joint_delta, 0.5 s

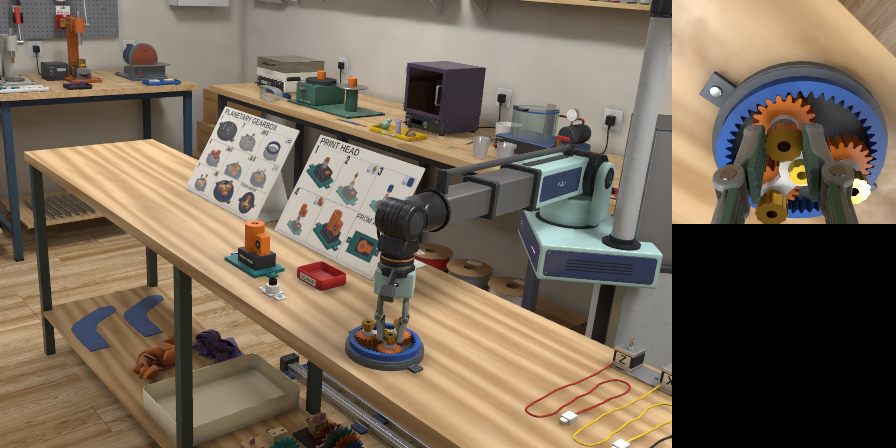R joints -55 93 153 153 0 -93 150, 491 626 61, 0 0 -100, 100 -9 0, 24. Torso joints 613. Base. Camera 504 1917 707, 8 -94 -32, -99 -10 5

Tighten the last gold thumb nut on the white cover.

R500500500500500500511515 B500500500
